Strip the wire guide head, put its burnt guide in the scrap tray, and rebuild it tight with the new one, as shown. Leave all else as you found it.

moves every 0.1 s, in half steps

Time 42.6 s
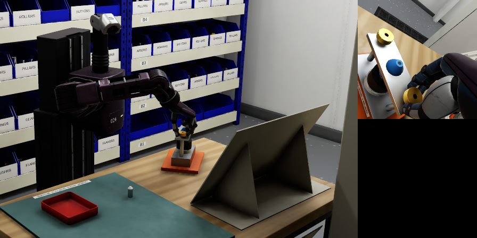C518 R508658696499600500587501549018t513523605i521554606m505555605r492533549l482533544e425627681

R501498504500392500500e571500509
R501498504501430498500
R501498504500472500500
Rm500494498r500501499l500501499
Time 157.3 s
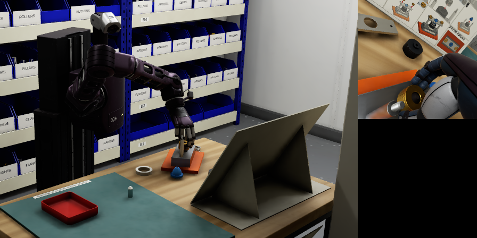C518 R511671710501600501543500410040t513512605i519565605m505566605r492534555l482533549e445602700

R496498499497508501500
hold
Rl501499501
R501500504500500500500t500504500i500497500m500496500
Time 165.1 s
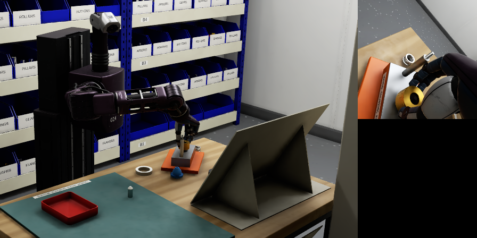C518 R510671710500600500557500582031t515516605i520558605m506560606r491535547l482535543e435633680

R506500502500530500500t499497500i500504500m500505500
R501500503500564500500t498497500i500506500m500506500r500500502l500500501
R499500502500594500500t498498499l501499502e454480499
R499498504500608500500t498499499r500499505l501499505
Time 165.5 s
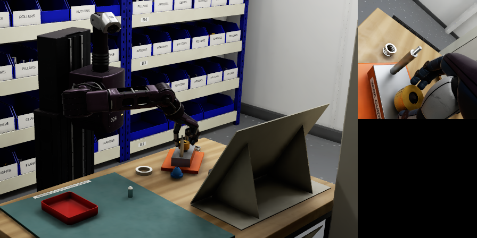C518 R511671709500600500590500545040t513512604i521564605m506566606r491535549l482534544e428631680

R499498504500608500500t499500500r500499503
R501498503500610500500i499501500e502458513
R502498501501610498500t500501500r500500502l500500503
R502498501501614498500l500500501
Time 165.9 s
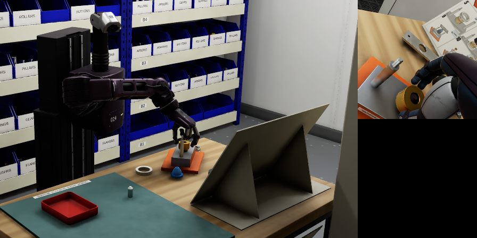C518 R511671709500600501595500468040t513513604i520565605m506566606r492534553l482533549e429623682

R501500503500614500500l500500501e566436541
R501500503499614502500r500500502l500500501e577404572
R499498502497608501500e576392595
R497496501497574501500e551424574
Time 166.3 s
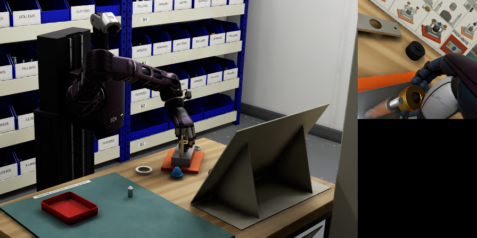C518 R511671710501600500546500411040t513513604i520565605m506566606r492534555l482533550e443606696

R498496499497532501500
hold
hold
hold
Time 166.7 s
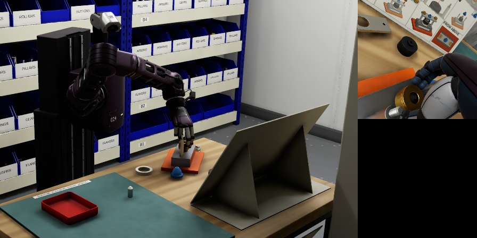C518 R511671709500600500540500408040t513513604i520565605m506566606r492534555l482533550e446602700

hold
Rt500505500i500495500m500494499e498494506
hold
R499498502500498500500m500495500
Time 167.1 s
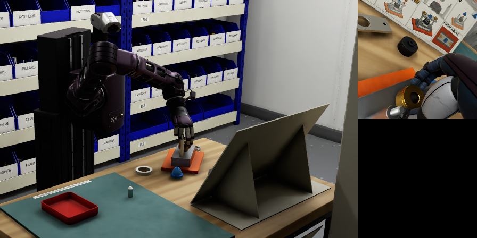C518 R511671709500600500540500408032t513516604i520561605m506562605r492534555l482533550e446601701

R499500502500494500500t500501500i500496500m500496500
R501500503500486500500t500499500i500496500m500501500
R501500504500472500500i500498500e477504486
R499500504500438500500t500507499m500497499
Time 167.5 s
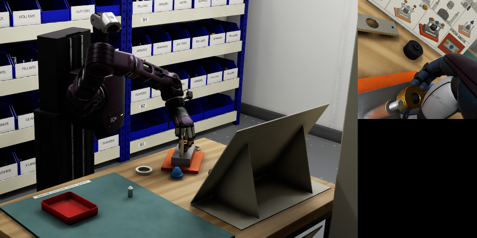C518 R511671709500600500554500416033t513516604i520559605m506562605r492534555l482533550e443602699

R499498504500406500500t501513498i500496499m499493499r500500498l501500498e428570425
R499498504501390498500t501513498i500495499e427612410
R500498500501388498500t500512498i499494499m500492498r500500497e432608427
R500498500500390500500t499514496i499494498m500491497l501500498
